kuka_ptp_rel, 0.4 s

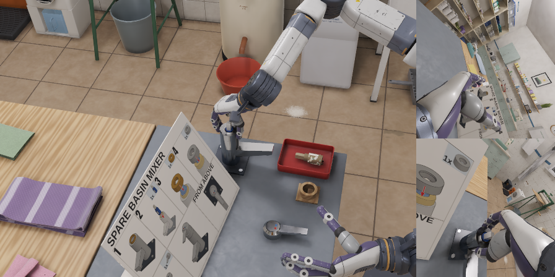R joints 113 39 -123 97 68 -75 102, 626 -259 132, -1 0 -100, 77 -64 -1, 48, tips 15 13 125, 23 76 126, 6 77 126, -10 43 56, -22 41 51. L joints 16 16 10 143 22 -68 109, 520 233 337, 72 -67 15, -69 -70 18, 96, tips 15 12 123, 21 -106 124, 4 -106 125, -13 -107 122, -28 -104 102. Torso joints 648. Camera 685 781 1218, 0 -68 -73, -99 8 -7

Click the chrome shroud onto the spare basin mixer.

R: PTP_REL {A1 1.20, A2 0.33, A3 0.78, A4 -0.09, A5 1.16, A6 -1.03, A7 -1.37}
R: GRIP(78.2)
R: SET_thumb({thumb_x -0.3, thumb_y -12.8, thumb_z -0.9})
R: SET_index({index_x 0.4, index_y 16.0, index_z -0.4})
R: SET_middle({middle_x 0.0, middle_y 16.4, middle_z -0.4})
R: SET_ring({ring_x 0.1, ring_y -0.7, ring_z 5.1})
R: SET_little({little_x 0.8, little_y -2.4, little_z 3.7})
L: PTP_REL {A1 0.06, A2 -0.03, A3 -0.09, A4 -0.04, A5 -0.09, A6 -0.02, A7 0.00}
